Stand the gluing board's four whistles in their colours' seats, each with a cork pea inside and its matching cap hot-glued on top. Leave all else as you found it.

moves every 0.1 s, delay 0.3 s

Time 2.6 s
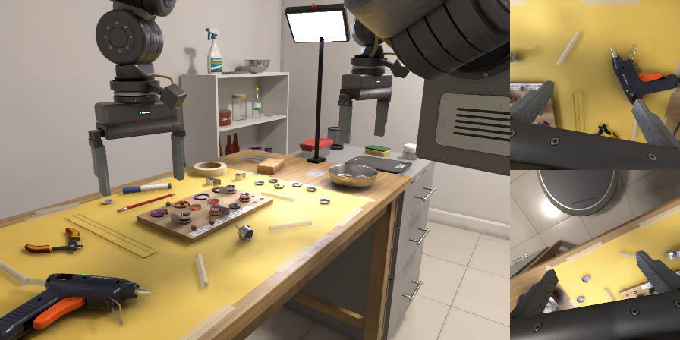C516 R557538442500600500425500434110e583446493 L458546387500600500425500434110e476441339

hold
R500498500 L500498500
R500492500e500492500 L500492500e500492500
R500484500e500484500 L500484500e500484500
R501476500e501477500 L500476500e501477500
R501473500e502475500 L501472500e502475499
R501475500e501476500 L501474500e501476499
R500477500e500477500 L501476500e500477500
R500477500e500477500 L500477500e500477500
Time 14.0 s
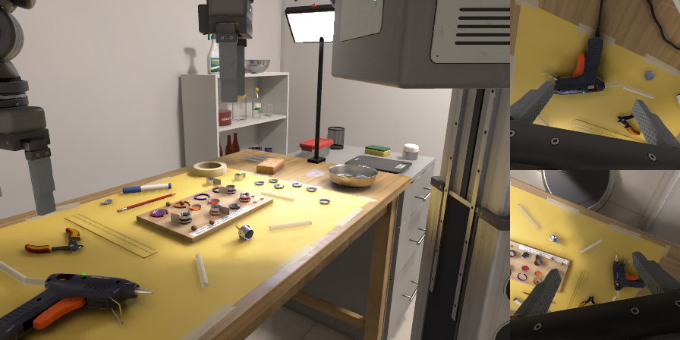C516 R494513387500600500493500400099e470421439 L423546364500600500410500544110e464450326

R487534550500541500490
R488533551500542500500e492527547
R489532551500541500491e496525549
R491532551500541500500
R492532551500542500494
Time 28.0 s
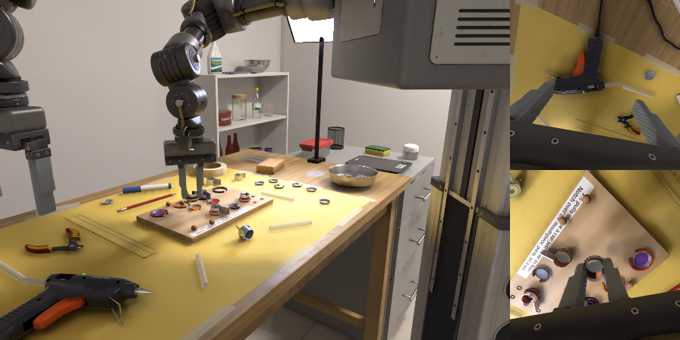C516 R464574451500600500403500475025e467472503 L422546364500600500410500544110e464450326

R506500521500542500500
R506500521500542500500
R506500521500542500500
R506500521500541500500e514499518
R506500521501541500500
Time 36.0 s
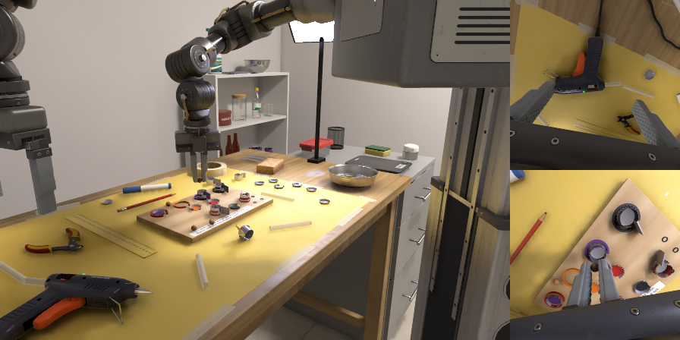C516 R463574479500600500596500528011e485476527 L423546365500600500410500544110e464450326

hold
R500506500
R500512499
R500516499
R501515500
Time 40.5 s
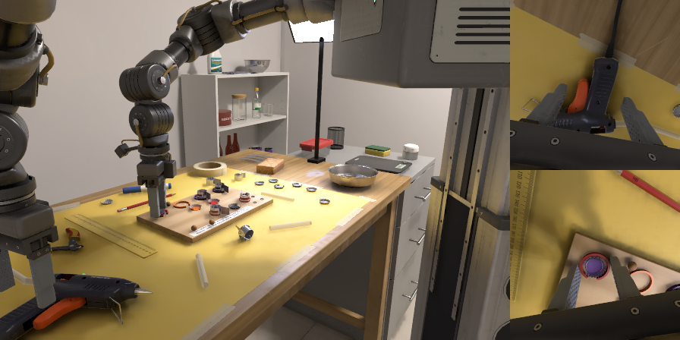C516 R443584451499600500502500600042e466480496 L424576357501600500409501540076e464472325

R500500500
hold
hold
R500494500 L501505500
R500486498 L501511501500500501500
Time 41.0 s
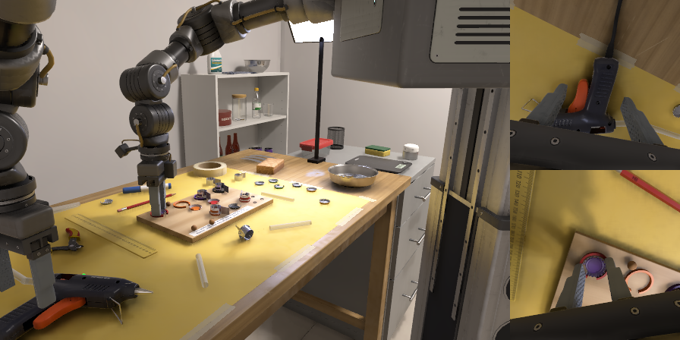C516 R443584451500600500502500600029e466480496 L424576357501600500409501540076e464472325

R503476489 L501520501
R507473477500501500500 L501525500
R512482459500502500500 L501523500
R516494446500503499500 L500517500501500500479
R518502439 L499509500
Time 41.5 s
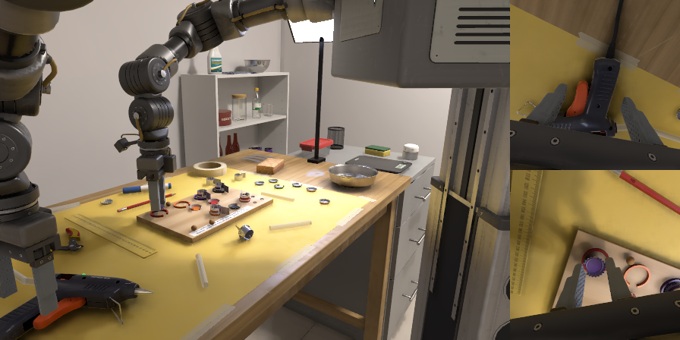C516 R443580450499600500502500600029e465477496 L425580357500600500409500540076e464475325

R518503438500502500500
R518503438500503500500e492508445
R519503439500503500500e495507443 L501499500
R519503438500503500500
R519503438
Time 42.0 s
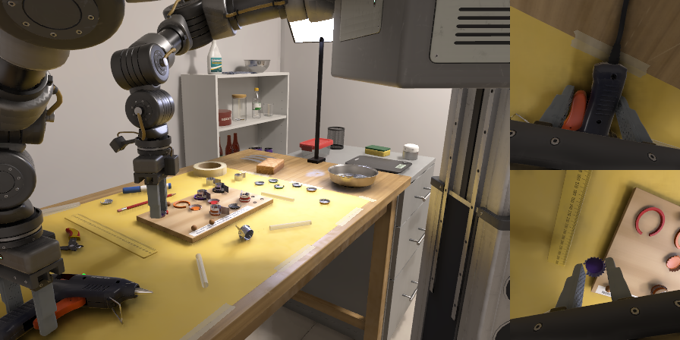C516 R451576424500600500506500600029e461478477 L425587357500600501409500540057e465481328

R519503438500502500500
R518503440500503500500
R517502443499503501500
R515502451499502501500
R512502463
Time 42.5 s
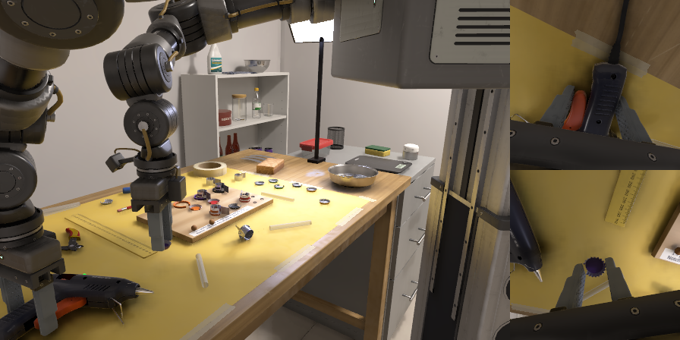C516 R461577394500600501510499599029e461483448 L425587357500600500409500540057e465481327

R507501477500501500500
R504501490
R501500497
hold
hold
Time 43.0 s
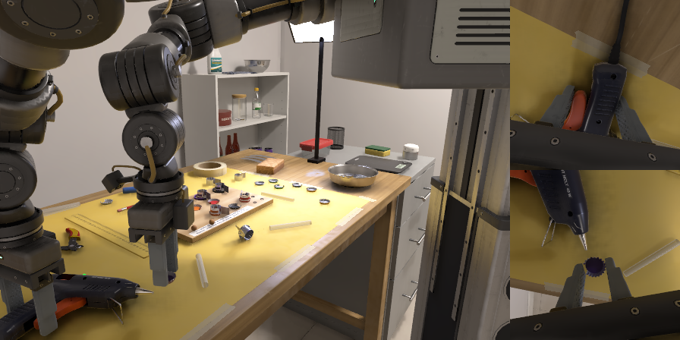C516 R469578372500600500513500599029e468485428 L425587357500600500409500540057e465481327

hold
R500504500
R501510500
R500519500
R498523500500501500500
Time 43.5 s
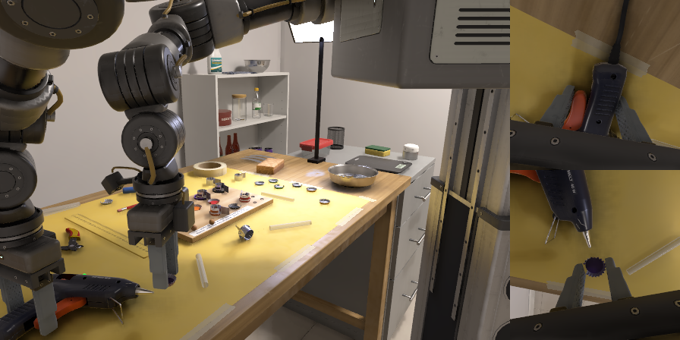C516 R469578372500600500514500599029e468486427 L425587357500600500409500541057e465481327

R492519502
R485509502
R485503503
R489502502
R494502501
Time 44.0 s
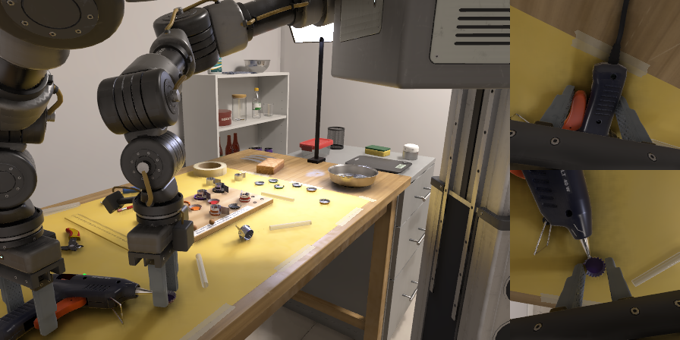C516 R468587372500600500515500599029e470491426 L425587357500600500409500541057e465481327

L500499500500500500490
L498499501
L497499502500500500490
L497500502500500500490
L498499501500499500490
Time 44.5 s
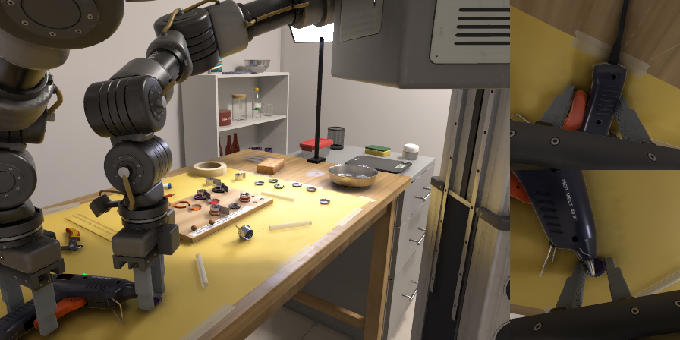C516 R463588372500600500515500599029e470491425 L425587357500600500409500541057e465481327

L498499501500499500490
L498499501500500500490
L499500501500500500490
L500499501500500500500
hold
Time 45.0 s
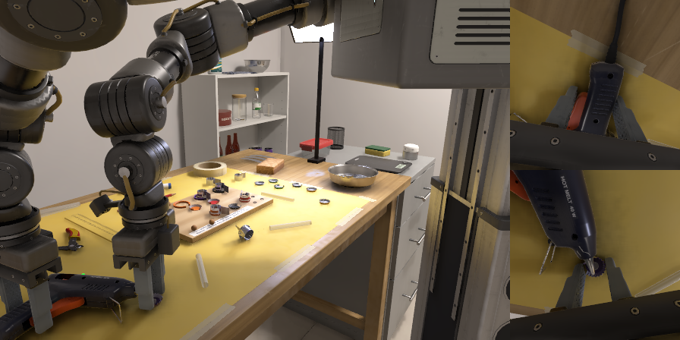C516 R463588372500600500515500599029e470491425 L423587358500600500408500540048e465481329

L500499500
hold
L500499500500500500490
L500499500
hold
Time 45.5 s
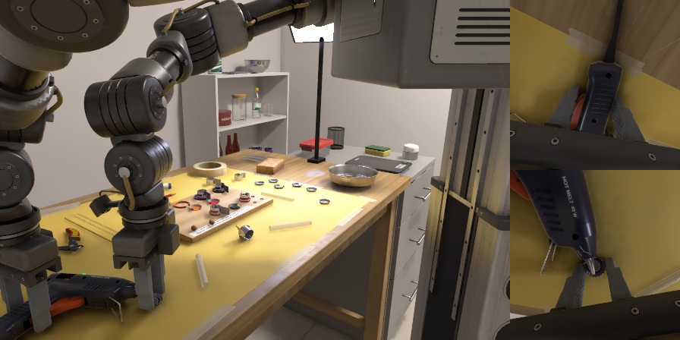C516 R463588372500600500515500599029e470491425 L423587358500600500408500540045e465481330

hold
hold
L500499500500500500504
hold
hold
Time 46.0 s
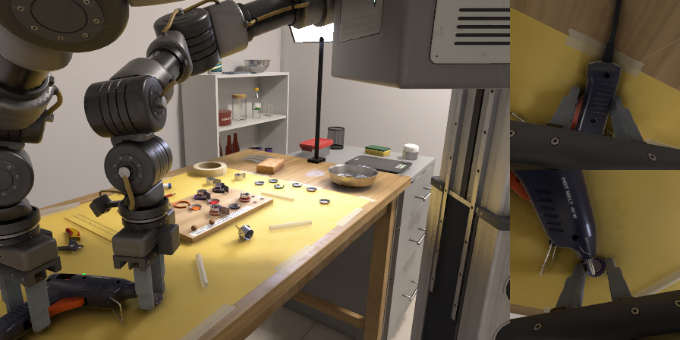C516 R463588372500600500515500599029e470491425 L423587358500600500408500540043e465481330

hold
hold
hold
L502499499501501500510
L504499499501502500514
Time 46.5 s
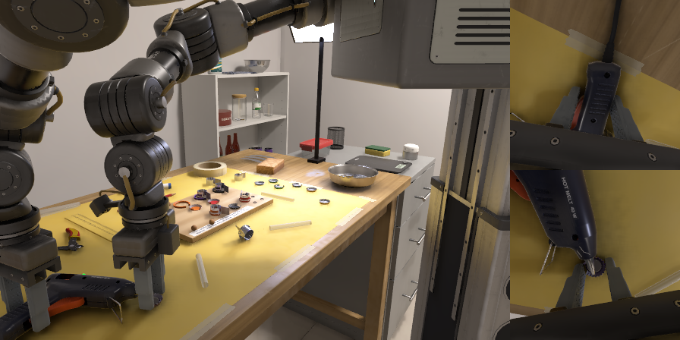C516 R463588372500600500515500599029e470491425 L423587358500600499408500540043e465481330

L504499498500502500500
L504499499500502500490
L501499499500502500500
L499500501500501500490
L498500501
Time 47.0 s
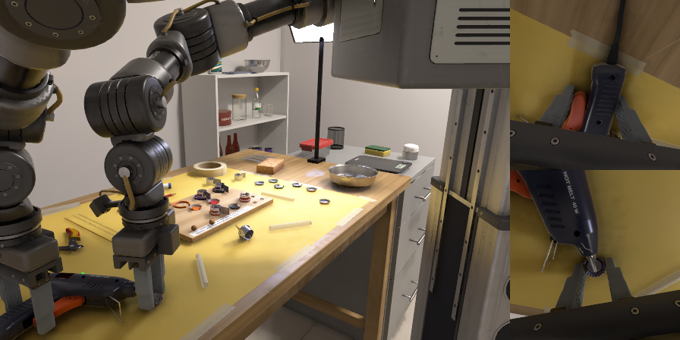C516 R463588372500600500515500599029e470491425 L424587357500600500409500542057e465481328

L499500502500500500490
L498499501500500500490
L498499501500500500490
hold
hold
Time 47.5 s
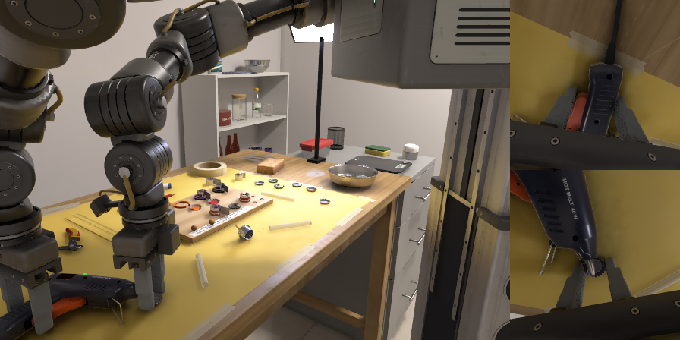C516 R463588372500600500515500599029e470491425 L424587357500600500410500543050e465481329

hold
L502499500500501500506
L503499499500502500511
L504499498
L503499498501501499491
